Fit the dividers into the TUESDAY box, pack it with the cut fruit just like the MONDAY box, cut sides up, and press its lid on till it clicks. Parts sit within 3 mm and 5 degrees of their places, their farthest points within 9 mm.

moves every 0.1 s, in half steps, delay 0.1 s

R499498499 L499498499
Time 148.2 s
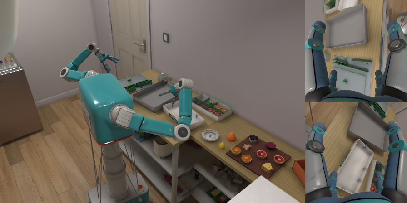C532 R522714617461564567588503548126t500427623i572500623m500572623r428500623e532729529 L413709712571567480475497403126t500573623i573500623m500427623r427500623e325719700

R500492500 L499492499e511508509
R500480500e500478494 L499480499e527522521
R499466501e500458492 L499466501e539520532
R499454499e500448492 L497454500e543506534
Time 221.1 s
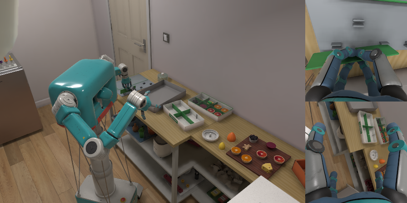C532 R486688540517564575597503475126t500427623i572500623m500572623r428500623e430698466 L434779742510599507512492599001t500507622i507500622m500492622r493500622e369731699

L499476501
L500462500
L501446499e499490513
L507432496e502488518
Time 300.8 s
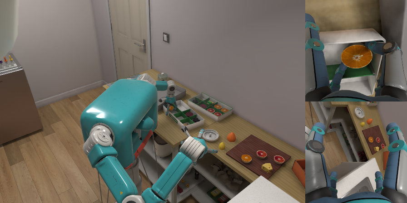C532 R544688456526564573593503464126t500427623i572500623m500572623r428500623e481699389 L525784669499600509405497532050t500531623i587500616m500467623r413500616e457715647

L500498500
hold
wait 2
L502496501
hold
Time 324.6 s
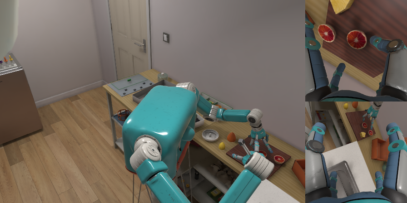C532 R595688435526564573593503464126t500427623i572500623m500572623r428500623e531698368 L652762535531595491411526462070t500541623i593500611m500458623r407500611e587737587

L506508499500500510500
L516520499500500520500
L524530498499500527500
L524534498500500530500
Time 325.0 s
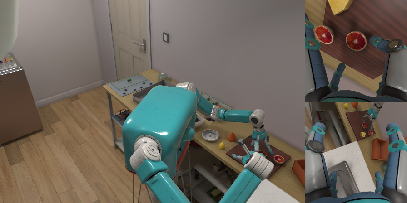C532 R595688435526564573593503464126t500427623i572500623m500572623r428500623e531698368 L654764534524597491410519462070t500541623i593500611m500458623r407500611e589736584

L520536497499500527500
L514536498499500522500
L508532499500500513500
L504530498
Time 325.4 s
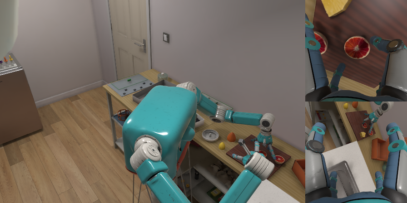C532 R595688435526564573593503464126t500427623i572500623m500572623r428500623e531698368 L658773533504600491407500462070t500541623i593500611m500458623r407500611e595733577

L498526499500500500500
L497522500
L498512499
hold
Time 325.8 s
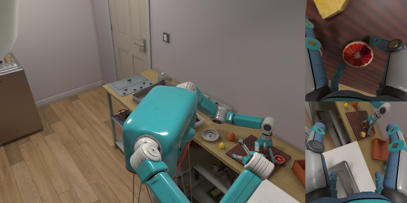C532 R595688435526564573593503464126t500427623i572500623m500572623r428500623e531698368 L659780533502600491407499462070t500541623i593500611m500458623r407500611e595733575

hold
L499496502t500496500m500504500
Lt500495500m500505500
Lt500495500m500505500
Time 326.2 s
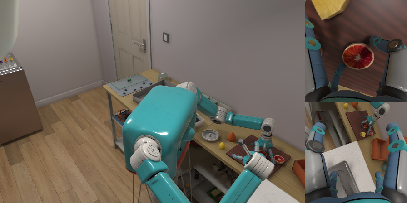C532 R595688435526564573593503464126t500427623i572500623m500572623r428500623e531698368 L659780533502600491407499462069t500541623i593500611m500459623r407500611e595733575

Lt500494500m500505500
Lt500494500m500506500
Lt500494500m500506500
Lt500494500m500506500
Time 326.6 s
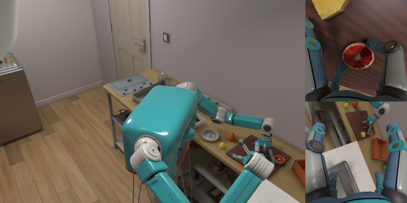C532 R595688435526564573593503464126t500427623i572500623m500572623r428500623e531698368 L659780533502600491407499462054t500533623i593500611m500466624r406500611e595733575

Lt500498499m500503499
Lt500496498i501500499m500506498r499500499
Li499500500r501500501
Lt500495499i499500501m500507498
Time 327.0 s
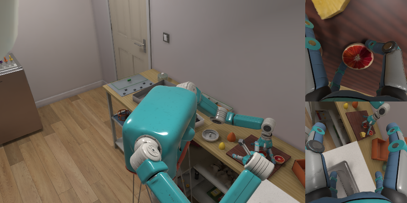C532 R595688435526564573593503464126t500427623i572500623m500572623r428500623e531698368 L659780533502600491407499462051t500531623i593500611m500467623r406500611e595733575

Lr501500501
hold
L499494502i500500499r501500501
L497472500
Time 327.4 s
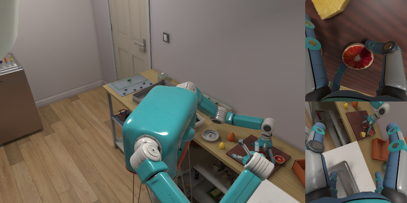C532 R595688435526564573593503464126t500427623i572500623m500572623r428500623e531698368 L659780533502600491407499462050t500531623i592500613m500468623r408500612e595733575

L497448500
L499432502i496500503
L497426510501502498500i498500502
L488430536504504495500e509470552
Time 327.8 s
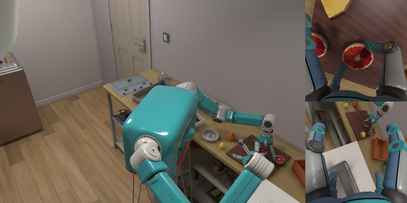C532 R595688435526564573593503464126t500427623i572500623m500572623r428500623e531698368 L658769533502600491407499463050t500531623i589500614m500468623r409500613e597731577

L478442566509506492500i498500502e499456594
L468464596513508490500e484444621
L461482611516512489500e466444625
L459490614517512488500i501500499e448454611
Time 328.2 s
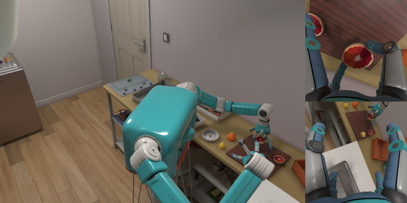C532 R595688435526564573593503464126t500427623i572500623m500572623r428500623e531698368 L655759546508600497406506467050t500531623i588500615m500468623r409500613e596723594

L460492613517512488500i503500498m500506499
L461492614517512488500
L461492614516512489500i501500499
L459492614517512490500i501500499
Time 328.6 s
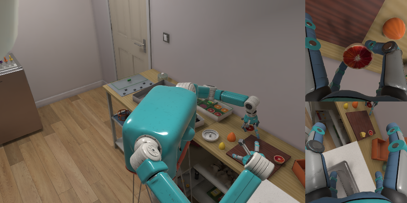C532 R595688435526564573593503464126t500427623i572500623m500572623r428500623e531698368 L646759572518598509405519477050t500531623i590500614m500468623r409500613e583714616

L455492612517512490500e419458564
L451492608516512492500i499500501e412460556
L445494606514512495500e407458550
L441496604511512498500e406458542
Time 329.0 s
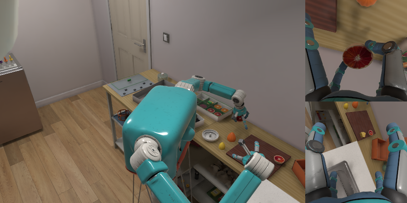C532 R595688435526564573593503464126t500427623i572500623m500572623r428500623e531698368 L636757599527594519405529489050t500531623i590500614m500468623r409500613e560701633

L435498602508512499500i501500499e403462532
L428500598506512502500
L423500595505512504500
L418500591504510505500
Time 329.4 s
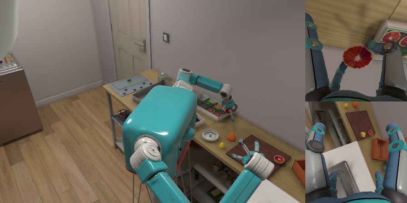C532 R595688435526564573593503464126t500427623i572500623m500572623r428500623e531698368 L622757622529593522405530500050t500531623i588500615m500468623r409500613e538694639

L415500589501510508500e395510493
L410500585497512510500e395548476
L407500580496512512500e399564464
L402502574495512514500e417564457
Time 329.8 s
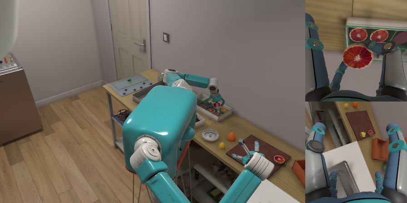C532 R595688435526564573593503464126t500427623i572500623m500572623r428500623e531698368 L606757639527594520404526507050t500531623i588500616m500468623r409500613e521698637

L400502569492512514500e434560455
L399502567488512516500e453556457
L399502564488512516500e466532469
L397502563488512516500e470512480
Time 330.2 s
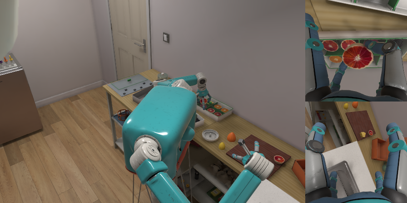C532 R595688435526564573593503464126t500427623i572500623m500572623r428500623e531698368 L581758656518598511402516515050t500531623i588500616m500468623r409500613e504712626

L394502563488512516500e472490491
L394502563488512516500e476476499
L397502563488512516500
L407510560488512513500e495482506
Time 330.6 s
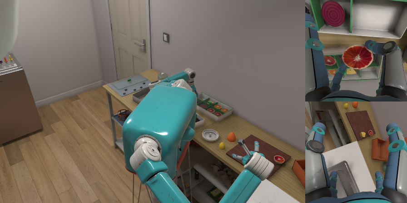C532 R595688435526564573593503464126t500427623i572500623m500572623r428500623e531698368 L558760670507600501403507522050t500531623i588500616m500468623r409500613e498708625

L417518553489510512500e509502504
L447528533494506508500
L476532515498504506500
L492522504500502503500
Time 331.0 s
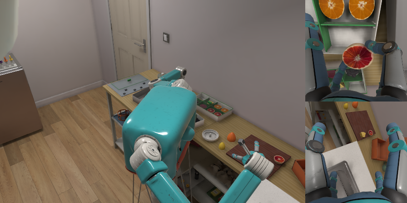C532 R595688435526564573593503464126t500427623i572500623m500572623r428500623e531698368 L544764678500600494404502528050t500531623i588500616m500468623r409500613e500708625

hold
hold
L500498500
L500500500
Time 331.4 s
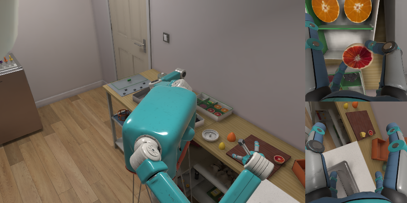C532 R595688435526564573593503464126t500427623i572500623m500572623r428500623e531698368 L543767679499600494404501529050t500531623i588500615m500468623r409500613e500709625

L501514498500502503500
L501530498501504506500
L503542500
L502546501502502501500
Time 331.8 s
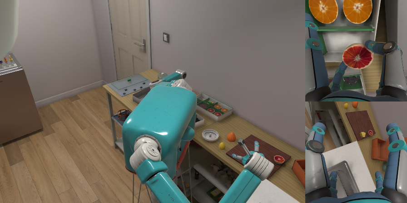C532 R595688435526564573593503464126t500427623i572500623m500572623r428500623e531698368 L543772679497600494405498530050t500531623i588500615m500468623r409500613e502712625

L500544500
L498538499
L500530500
L499520502
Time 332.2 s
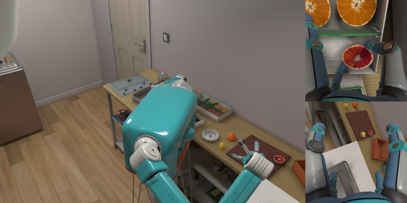C532 R595688435526564573593503464126t500427623i572500623m500572623r428500623e531698368 L543781678496600495405498531050t500531623i588500615m500468623r409500613e504715624

L500508500
hold
L500498500
hold
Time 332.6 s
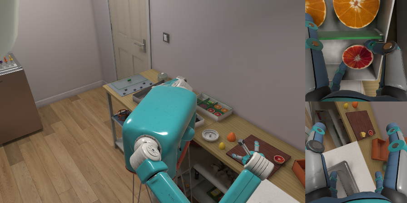C532 R595688435526564573593503464126t500427623i572500623m500572623r428500623e531698368 L543784678496600495405498531050t500531623i588500615m500468623r409500613e505716624

Lt500496499i502500499m500505499
Lt500499500i501500500m500502500
Lt500501500m500499500
Lt500502500i499500501m500498500
